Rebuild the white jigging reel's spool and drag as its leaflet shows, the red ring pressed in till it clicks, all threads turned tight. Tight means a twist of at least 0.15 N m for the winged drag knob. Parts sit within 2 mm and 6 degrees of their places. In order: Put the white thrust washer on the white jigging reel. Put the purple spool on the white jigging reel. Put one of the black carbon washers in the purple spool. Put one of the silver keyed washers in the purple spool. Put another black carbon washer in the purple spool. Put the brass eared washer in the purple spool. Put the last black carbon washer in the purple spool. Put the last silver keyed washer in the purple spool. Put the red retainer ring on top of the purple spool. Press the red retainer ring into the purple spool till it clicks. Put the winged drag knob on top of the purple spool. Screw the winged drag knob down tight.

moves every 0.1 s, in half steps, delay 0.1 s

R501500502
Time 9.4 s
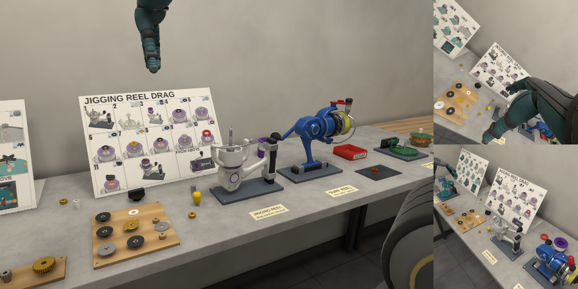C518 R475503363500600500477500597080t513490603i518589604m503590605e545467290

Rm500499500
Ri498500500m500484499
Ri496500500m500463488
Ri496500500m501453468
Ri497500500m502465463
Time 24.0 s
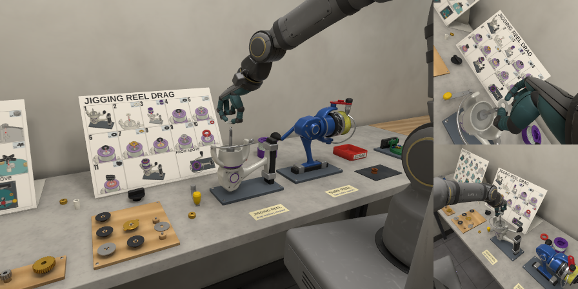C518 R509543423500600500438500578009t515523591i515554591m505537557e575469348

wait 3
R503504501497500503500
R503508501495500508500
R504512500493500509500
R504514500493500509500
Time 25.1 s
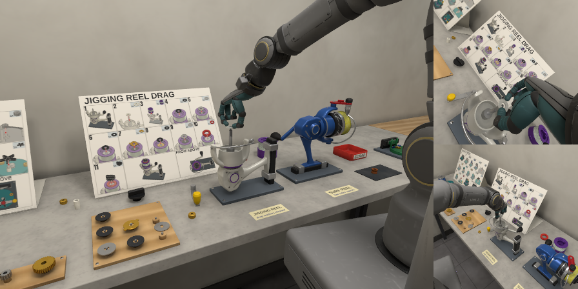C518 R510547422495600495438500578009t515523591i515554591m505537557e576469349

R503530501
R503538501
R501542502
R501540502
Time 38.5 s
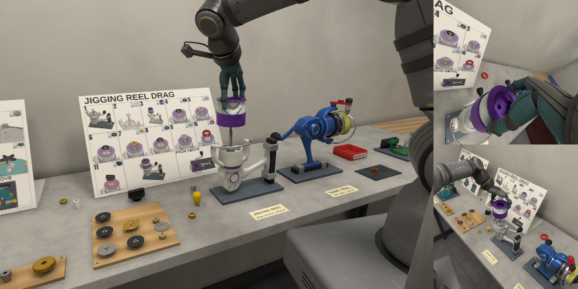C518 R510529422500600500549500587065t513501605i520579606m505577605e560473348

R500520500502498499500
R500532500501496497500
R500536500
R503532501
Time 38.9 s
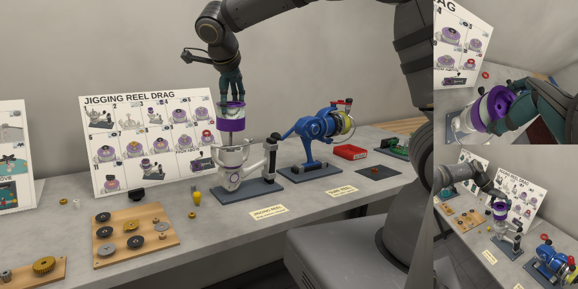C518 R510533422501600500548499588065t513501605i520579606m505577605e560473348

R503528501500498500500
R503520501
R503514501
R502508499
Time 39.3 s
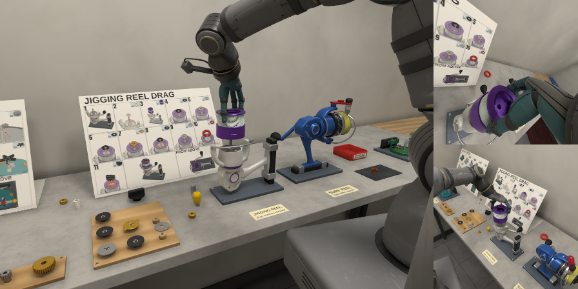C518 R510538422501600500547499588065t513501605i520579606m505577605e559473348

hold
hold
R501498502
hold
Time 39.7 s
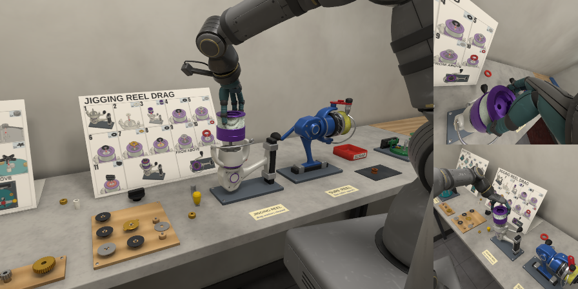C518 R510539422501600500547499588065t513501605i520579606m505577605e559473349

hold
R503510501
R503524501
R503538501
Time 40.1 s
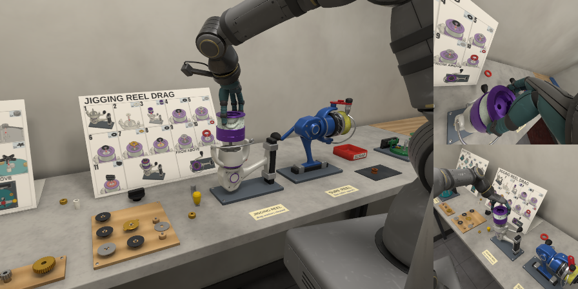C518 R510539422501600500547499588065t513501605i520579606m505577605e559473349

R503542501
R503540501
R503532501
R502524499
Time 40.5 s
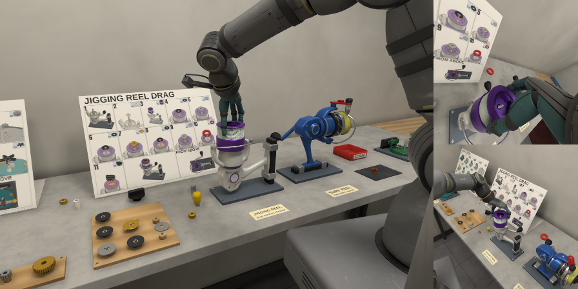C518 R510546422501600500547499588065t513501605i520579606m505577605e557474349

R502514499
hold
hold
R501502502
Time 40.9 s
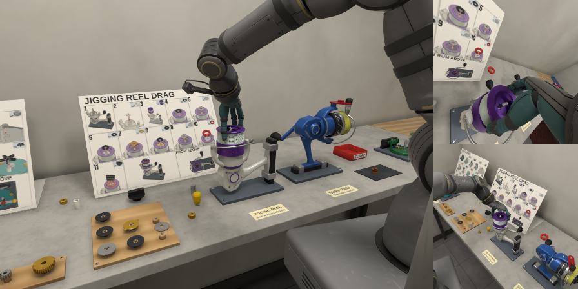C518 R510549422501600501547499588065t513501605i520579606m505577605e556474350

R501502502500500500500
hold
hold
R503498501
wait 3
R501500502t500511501i500494501m500493500
Rt500502500i500499500m500499500
Rt500499500i500501500m500501500
Rt500499500i500501500m500502500
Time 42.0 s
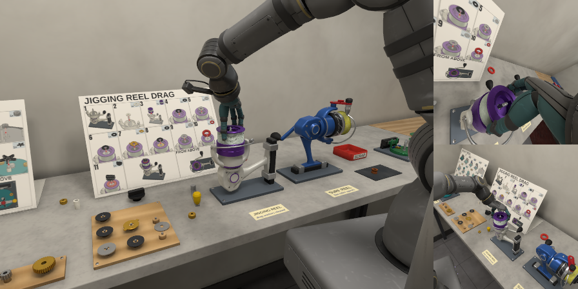C518 R510549422501600501547499588067t512499604i520580606m505578605e556475350

Rt500499500i500502500m500502500
Rt500499500i500502500m500503500
Rt501494500i500505500m500508500
Rt501491499i500508499m500509500
Ri500505499
Rt500497499
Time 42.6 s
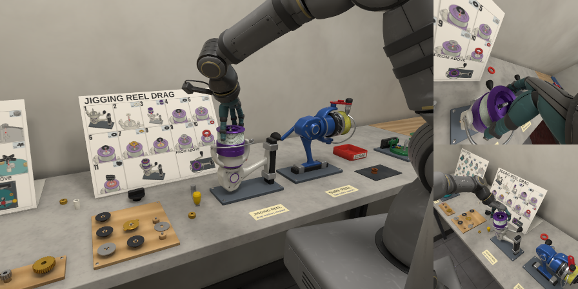C518 R510549422501600501547499588080t513492604i520587605m505586606e556475350

hold
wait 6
R503496501
R503488501
R503474501
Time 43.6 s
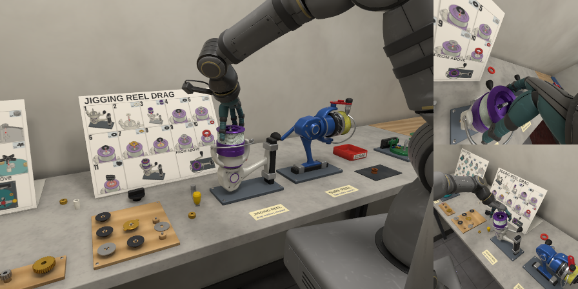C518 R510549422501600501547499588080t513489603i520589604m505589605e556475350

R503462501
R503452501
R503452501
R503460501
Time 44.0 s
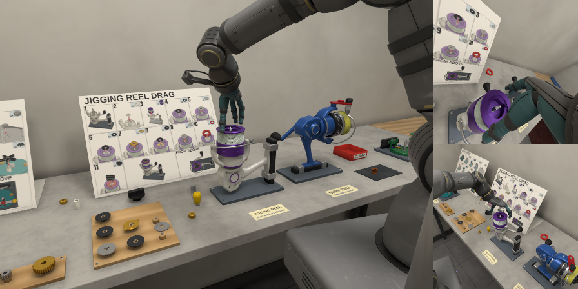C518 R510543422501600501547499588080t513489603i520589604m505589605e558474349

R501472502
hold
R501494502
hold
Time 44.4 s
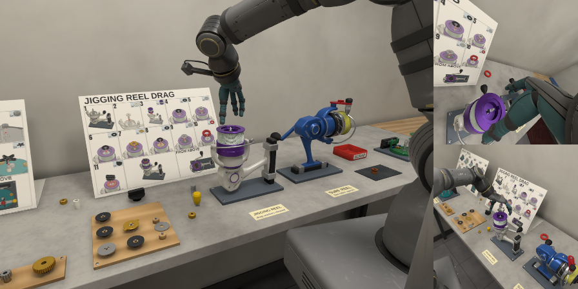C518 R510538422501600501547499588080t513489603i520589604m505589605e559473349

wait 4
Ri498500500m499490500
Ri496500500m499470493
Ri494500499m499454474
Ri495500499m501460463
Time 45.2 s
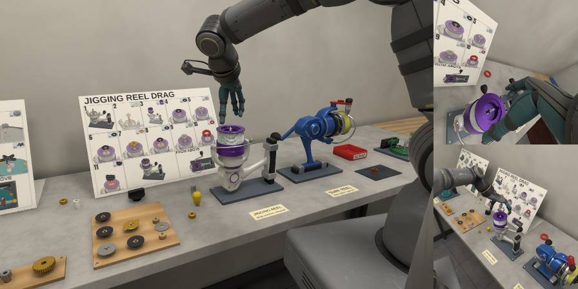C518 R510538422501600501547499588080t513489603i518589604m504576605e559473349

Rm500479469
Ri498502499m500494482
Rm501498494
Rm501499496
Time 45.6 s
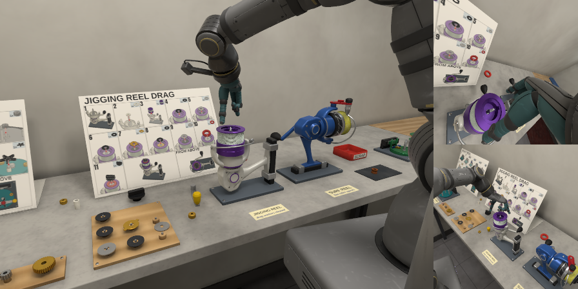C518 R510538422501600501547499588060t513489603i514586605m505537568e559473349

hold
R502498499t500508502i500497501m500500498
R496488495500492500500t500511499i500492497
R488478485500482500500t500514494i500488491
